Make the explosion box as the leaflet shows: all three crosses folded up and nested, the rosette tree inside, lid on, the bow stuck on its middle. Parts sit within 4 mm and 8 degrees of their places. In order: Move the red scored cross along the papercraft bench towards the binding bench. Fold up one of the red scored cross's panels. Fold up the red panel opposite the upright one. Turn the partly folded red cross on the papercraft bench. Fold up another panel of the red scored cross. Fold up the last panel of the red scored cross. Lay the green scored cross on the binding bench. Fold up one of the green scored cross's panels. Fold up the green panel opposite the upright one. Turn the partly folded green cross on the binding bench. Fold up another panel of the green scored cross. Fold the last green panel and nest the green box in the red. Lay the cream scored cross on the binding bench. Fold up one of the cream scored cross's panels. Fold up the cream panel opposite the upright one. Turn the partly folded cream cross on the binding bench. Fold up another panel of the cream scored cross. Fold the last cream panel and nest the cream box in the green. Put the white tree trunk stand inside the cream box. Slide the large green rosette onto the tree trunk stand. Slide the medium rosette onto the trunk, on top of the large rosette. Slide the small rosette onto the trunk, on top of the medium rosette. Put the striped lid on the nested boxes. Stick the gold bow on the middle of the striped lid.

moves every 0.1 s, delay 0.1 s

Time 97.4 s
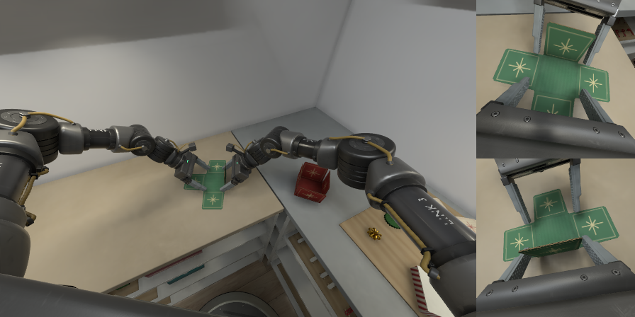C547 R487652361434575500500501600099e575575318 L470651362566575499500499400096e391563321

R496509500 L457500500
R500506500 L472504500
R501504500
hold
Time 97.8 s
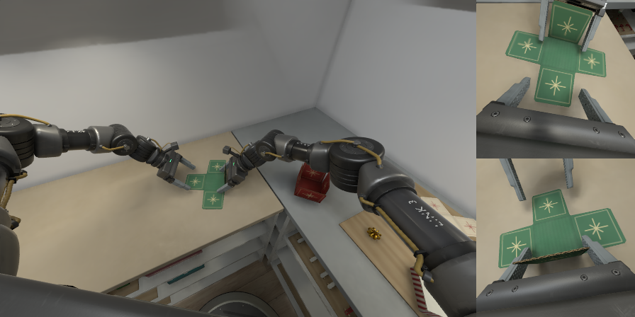C547 R485655362433575500500500600099e570577318 L456651362567574500500500400096e383561316

hold
hold
L499505501
L499510500500499500500e503502503
L499512500e503503502
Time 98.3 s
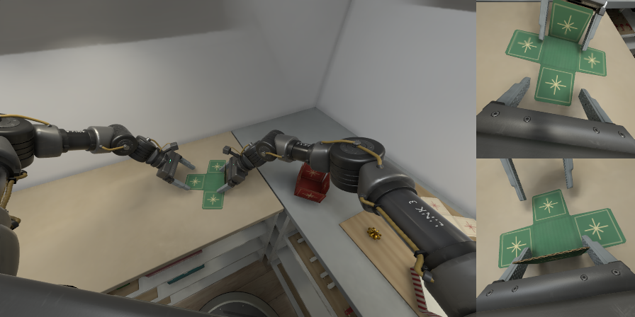C547 R485655362433574500500500600099e571577318 L456651362567575500500500400096e383562316

L499509500e501504500
L499505501e501504501
hold
hold
